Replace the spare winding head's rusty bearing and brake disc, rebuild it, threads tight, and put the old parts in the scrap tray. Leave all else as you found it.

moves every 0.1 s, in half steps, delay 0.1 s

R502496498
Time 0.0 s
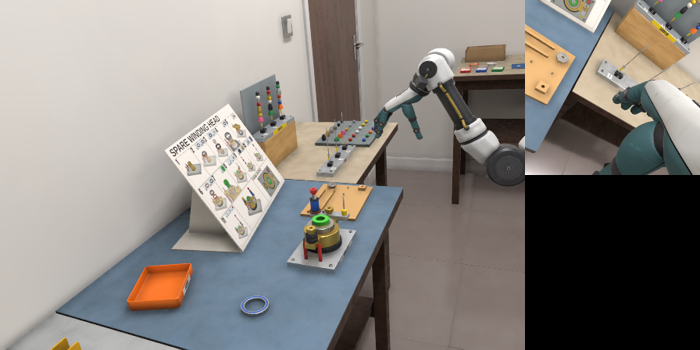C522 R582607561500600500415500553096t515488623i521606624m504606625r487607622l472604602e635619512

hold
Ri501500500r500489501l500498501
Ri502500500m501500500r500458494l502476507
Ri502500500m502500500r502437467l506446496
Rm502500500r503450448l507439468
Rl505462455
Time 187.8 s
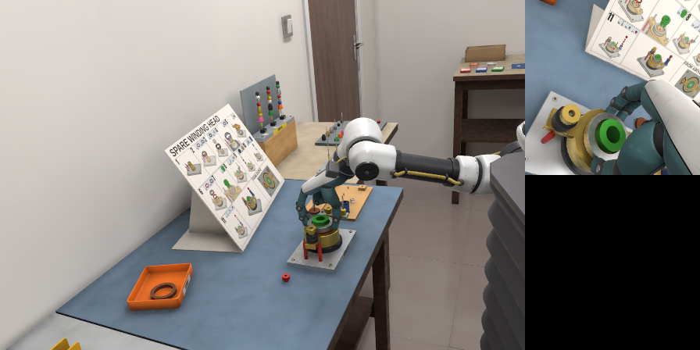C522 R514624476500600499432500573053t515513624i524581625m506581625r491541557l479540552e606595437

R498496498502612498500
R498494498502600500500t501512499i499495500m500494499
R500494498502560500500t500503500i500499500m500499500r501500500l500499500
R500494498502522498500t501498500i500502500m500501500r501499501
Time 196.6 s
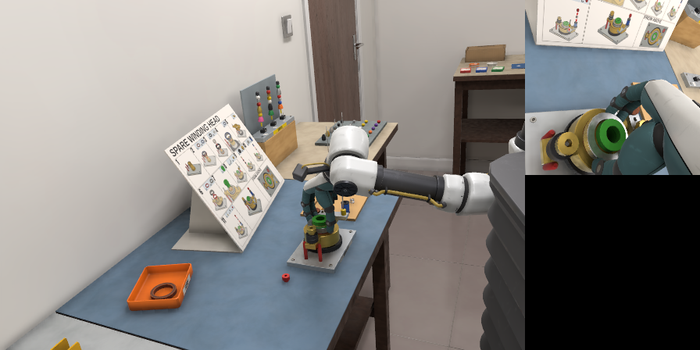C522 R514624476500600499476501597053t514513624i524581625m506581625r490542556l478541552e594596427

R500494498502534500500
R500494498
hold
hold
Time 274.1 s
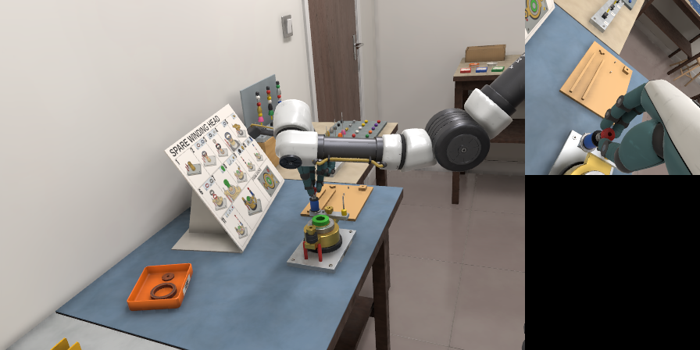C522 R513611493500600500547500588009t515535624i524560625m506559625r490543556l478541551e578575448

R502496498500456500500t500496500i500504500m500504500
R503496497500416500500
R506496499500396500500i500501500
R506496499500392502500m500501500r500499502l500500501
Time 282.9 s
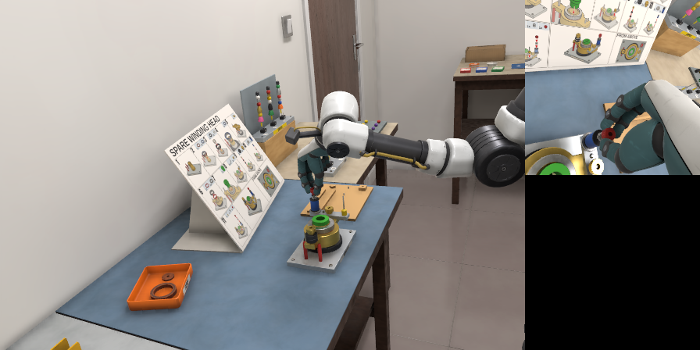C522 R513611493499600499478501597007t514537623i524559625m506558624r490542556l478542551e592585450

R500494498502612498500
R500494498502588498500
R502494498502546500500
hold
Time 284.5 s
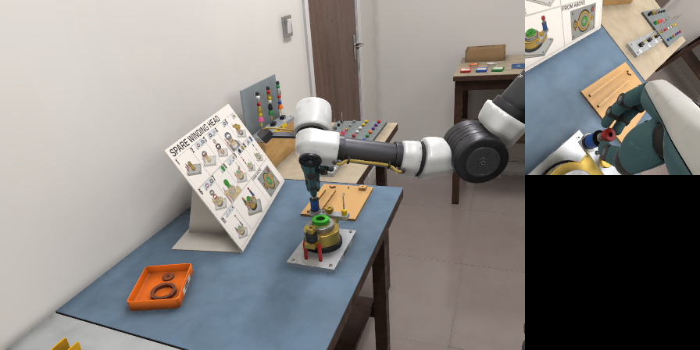C522 R513611493500600499491501600015t515533624i524563625m506562625r490542556l478542551e593585451

R502496500500392502500t500497500r500499506l500499504
R502496500500392500500i500501500r500499504l501499503
R502496500500392500500m501501500l501500505
R502498500500392500500i500501500r500500502
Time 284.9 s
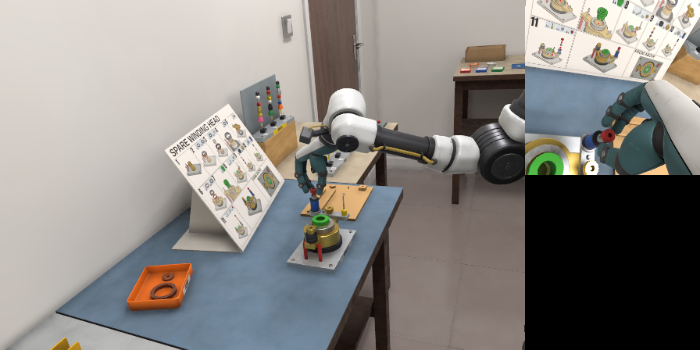C522 R513610493500600500424500565020t515530624i524564625m506564625r490541561l478540555e608588466

R502498498500394500500l500500504
R502496500498392500500r500500502l500500502
R502496500498392500500r500500502
R502496502498396500500r500500502
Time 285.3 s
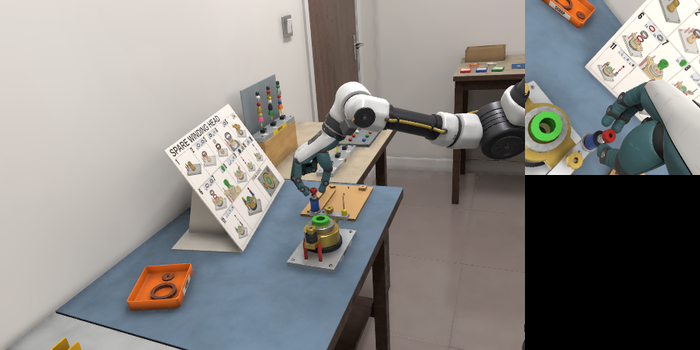C522 R513611494500600501400500494020t515530624i524565625m507565625r490541563l479539559e614580485

R500496500498402500500t500502500i500497500m500497500r500500502
R498496500498400498500t500503500i500496500m500496500
R498496500498400498500i500496500m500496500
R498496500498398500500t500502500i500495500m500496500
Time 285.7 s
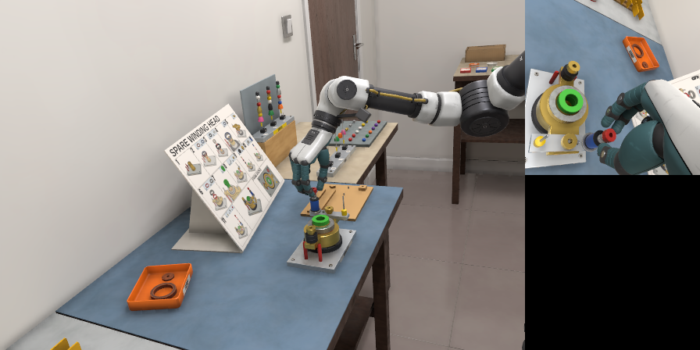C522 R513611494500600501429501430015t515532624i524562625m507562625r490541566l479539559e601571488

R500496498500400500500t500502500m500496500
R501494496500422500500t500502501i500499500m500501500
Rt501500500i499498499m499500500
R504496499500508500500t501510497i498494498m499496498r500500499l500500499
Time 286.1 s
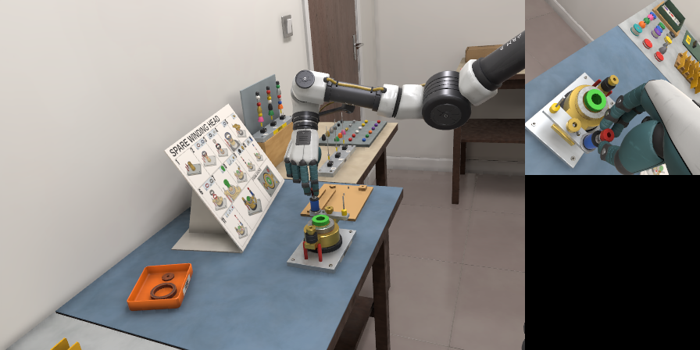C522 R513611494500600500481500402012t515533624i524559626m507560625r490541566l479539559e584564482

R506496501500548500500t502520492i498489496m499490496r500500497l500500497
R506496499500572500500t503524490i498487495m500489495l501500497
R505494497500580500500r500500497
R503494495500582500500i497486495m500490496r500500497l501501498
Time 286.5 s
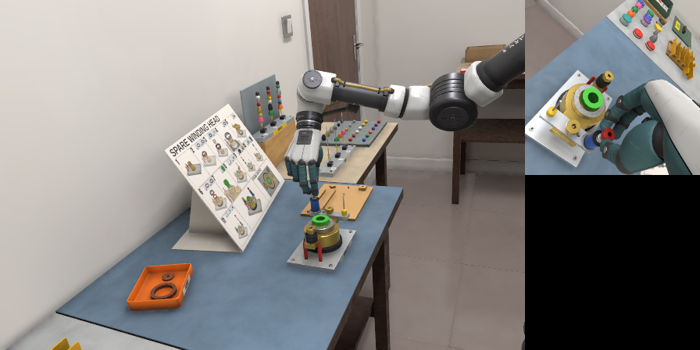C522 R513611494500600500449500414006t514537623i524558625m506556624r490541563l479539557e598570488

R503494495500582502500l500500498
R501496496500582502500m499489495r500500497l500500498
R501496496500580502500t505521492i497488495m499490495l500500498
R501496496500580500500t505519493i497489496r500501497l500501498
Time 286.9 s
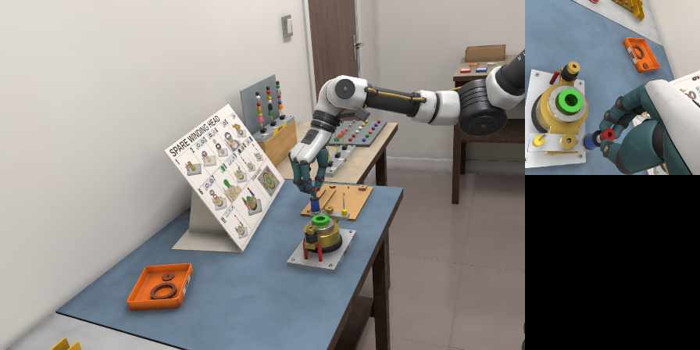C522 R513611494500600500411500455005t513536623i524557625m506556624r490540560l479540554e612576489

R501496496500582500500t505517494i498490496m500492496l500501498
R501496496500582500500t505516494i498491496m500493496r500501498
R501496496502582502500t504514495m500494497r500501498l500501499
R501496494502582500500t504513495i498492497l500501499
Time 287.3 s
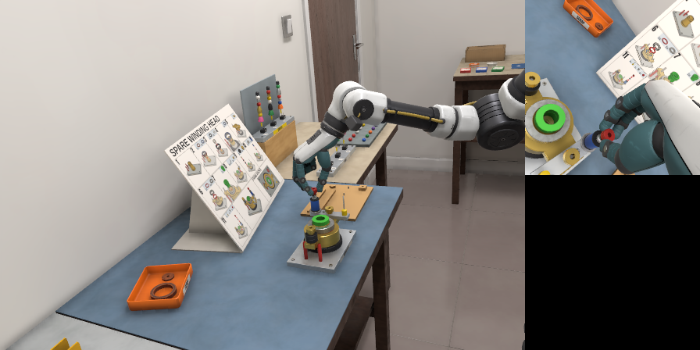C522 R513611494500600499401500510006t514536623i524557625m506556624r490541557l478541552e614584478

R501494494502582500500t504515495i498491497m499493497r499501499
R499496496502580500500t505518493i497489496m499491496
R499496496502580500500t505520492i497488495
R499494496502580500500r500501500
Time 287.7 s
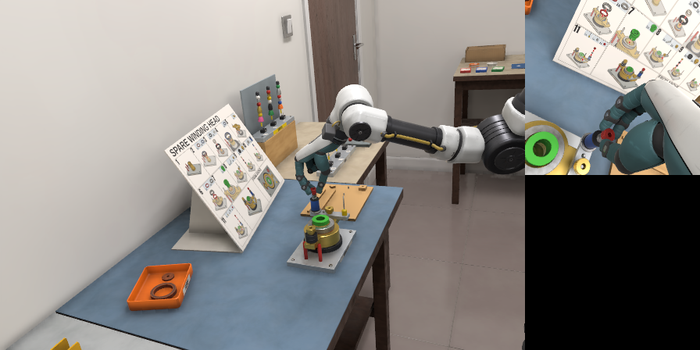C522 R513611494500600500422500563006t515536623i524557625m505556624r490542556l478542551e606589462

R499496496502580500500
R499496496500582500500
R499494496500582500500
R499494496502582500500
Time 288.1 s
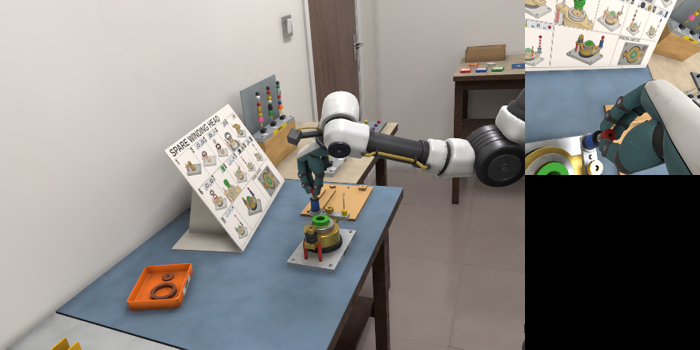C522 R513611493500600499469501595005t515536623i524557625m505556624r490543556l478542551e595586452

R499496496502582500500t504519493
R499496496500580500500
R499494496500580500500
R501494496500564498500t506517494i498490497m500490495
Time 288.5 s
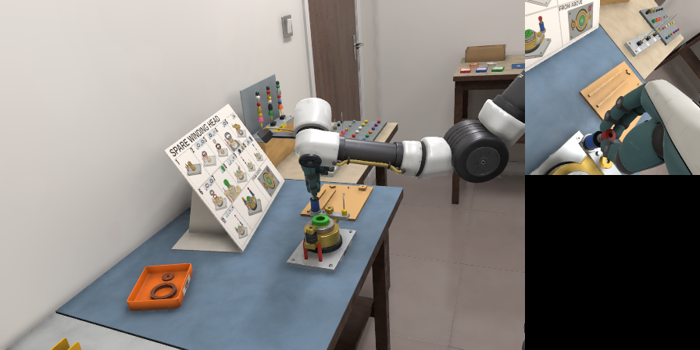C522 R513611493499600500525500597005t513536623i524556625m505557625r490543556l478542551e581578448

R501494496500534498500
Rt509516494i498492497m500488494
Rt510514495i498493497m500489495
Rt510512496i498494498m500491496
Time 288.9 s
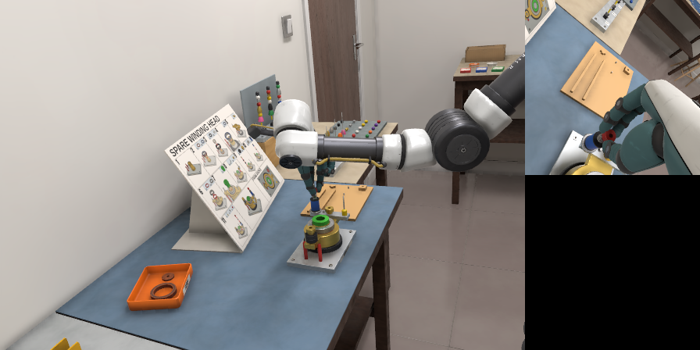C522 R513611493500600500546500589005t511537623i524555625m506558625r490543556l478542551e578575448

Rt508509497i499496498m499493497
Rt502503499i499498499m499497499
R502496498t499499500i500501500m500501500
Rt499497500i500503500m500503500
R503494497t500495500i500505500m500504500
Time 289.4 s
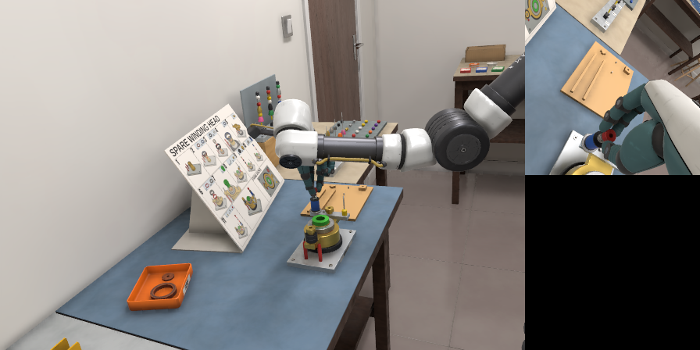C522 R513611493500600500546500589010t511534623i524557625m506561625r490543556l478542551e578575448

R503482497t502494501i500508500m500505500r500498503l501498502
R503468497500498500500t503494501i500510500m500506500r500497504l501497503
R500450492500492502500t503484501i499520500m500516500r500498506l500498505
R498438480502482500500t502473501i499527500m500526500r500500504
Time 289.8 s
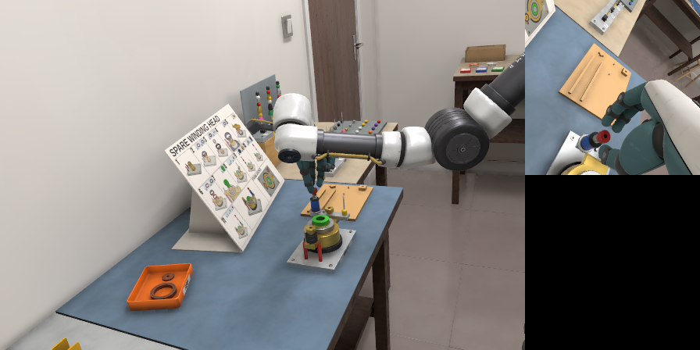C522 R513605493500600500544500590030t513526624i524570625m506570625r490540560l478539554e577574448

R490432455502460500500t501465500i500532500m500533500r500500503l500500503
R484432436500438500500t501471498i500522500m500527499r500500502
R480430420500424500500r500500502l501500502
R479426417502418500500i500505499r500500502
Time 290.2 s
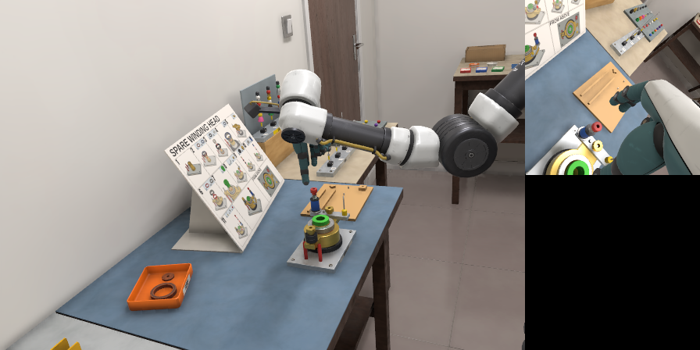C522 R509592482500600500507500600096t515490623i524603625m506605625r490540564l478539558e579577440

R479426417502420500500r500500502l501500502
R483432426502426500500
R487448443500444500500r500500501l500500501
R492466463500462500500
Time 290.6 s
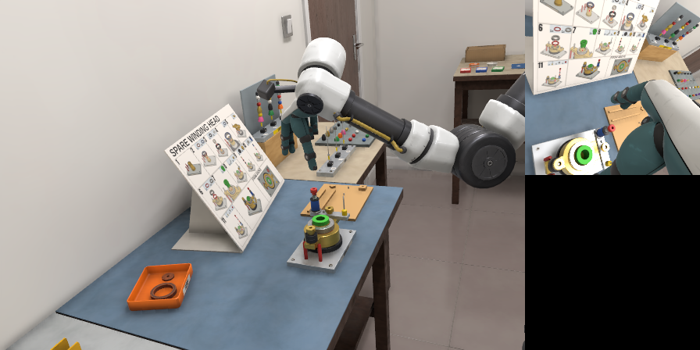C522 R505579467500600501457499590096t515487623i524604625m506606625r490540566l479539559e579577430

R496484482500482500500
R501492494
hold
hold
hold
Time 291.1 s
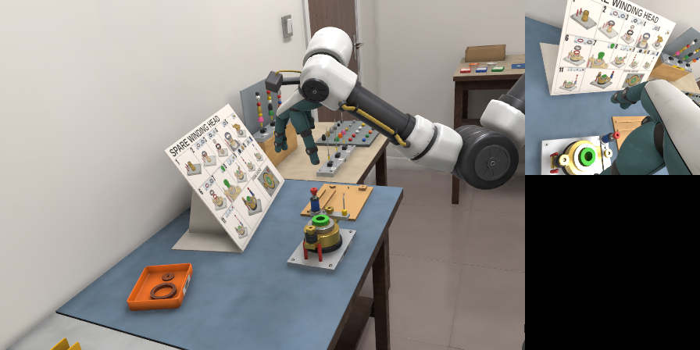C522 R504577465500600501450499587096t515487623i524604625m506606625r490540566l479539560e579576429

hold
R503498495
hold
hold
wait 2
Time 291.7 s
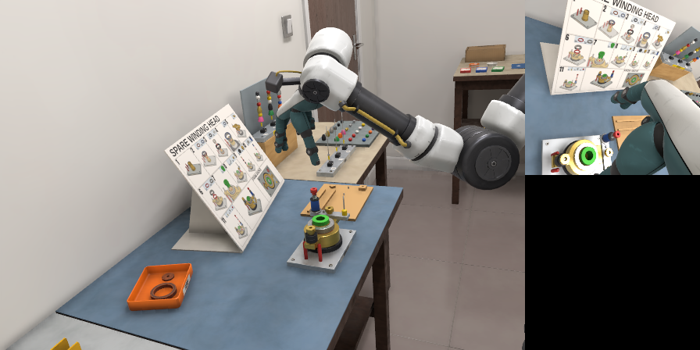C522 R504577464500600501450499587096t515487623i524604625m506606625r490540566l479539560e579576429

hold
hold
hold
hold
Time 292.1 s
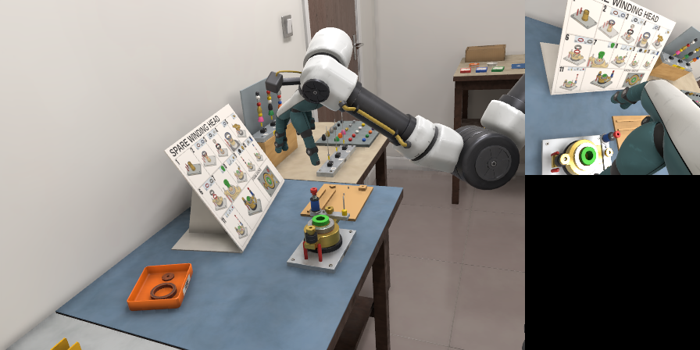C522 R504577464500600501450499587096t515487623i524604625m506606625r490540566l479539560e579576429

hold
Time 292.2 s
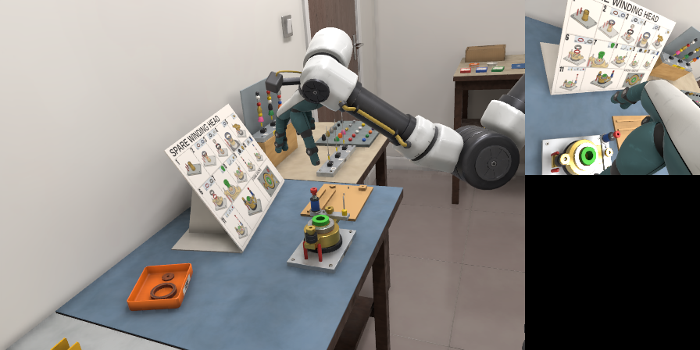C522 R504577464500600501450499587096t515487623i524604625m506606625r490540566l479539560e579576429

hold
hold
hold
hold
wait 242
done
